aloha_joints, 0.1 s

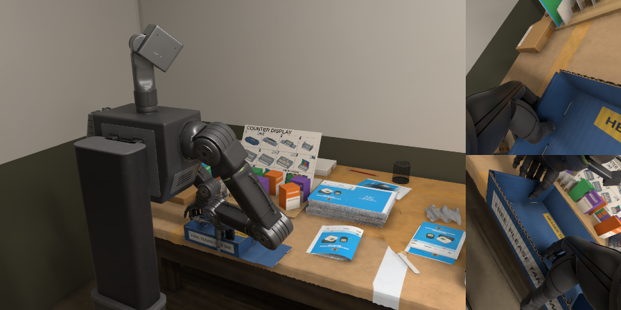R joints 15 30 -70 109 0 -68 56, 338 -41 820, -11 -4 -99, 94 32 -12, 74, tips 13 -7 104, 16 78 106, 3 81 105, -10 77 102, -23 78 91. L joints 75 11 -131 86 63 -81 159, 427 124 834, -10 -1 -99, -37 -93 5, 4, tips 14 -25 102, 18 -43 106, 5 -39 107, -10 -39 102, -24 -89 84. Torso joints 859. Base. Camera -857 -834 1672, 81 49 -33, 51 -86 -3
[1.303, 0.193, -2.278, 1.508, 1.101, -1.406, 2.767, 0.05, 0.014, -0.025, 0.102, 0.018, -0.043, 0.106, 0.005, -0.039, 0.107, -0.010, -0.039, 0.102, -0.024, -0.089, 0.084, 0.269, 0.529, -1.217, 1.908, -0.003, -1.181, 0.981, 0.92, 0.013, -0.007, 0.104, 0.016, 0.078, 0.106, 0.003, 0.081, 0.105, -0.010, 0.077, 0.102, -0.023, 0.078, 0.091, 0.859, 0.000, 0.000, 0.000]

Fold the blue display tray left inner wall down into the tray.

[1.277, 0.172, -2.281, 1.455, 1.091, -1.388, 2.742, 0.00, 0.015, -0.047, 0.092, 0.015, -0.023, 0.096, 0.004, -0.031, 0.103, -0.010, -0.038, 0.102, -0.023, -0.089, 0.084, 0.274, 0.523, -1.218, 1.886, 0.019, -1.178, 0.972, 0.93, 0.013, -0.006, 0.105, 0.017, 0.082, 0.105, 0.004, 0.080, 0.105, -0.010, 0.077, 0.102, -0.023, 0.078, 0.091, 0.859, 0.000, 0.000, 0.000]
